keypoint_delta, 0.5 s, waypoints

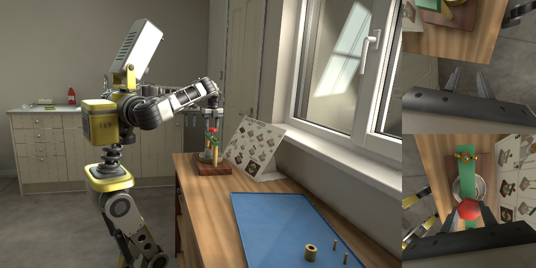R 70 324 1410, 0 100 0, 94 0 34, 46. L -60 345 1617, 0 100 0, -99 0 -12, 36. Base. Camera 546, 1 24 97, 100 -3 0

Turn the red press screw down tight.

R500499500486499498514499502 L500500500 B500500500
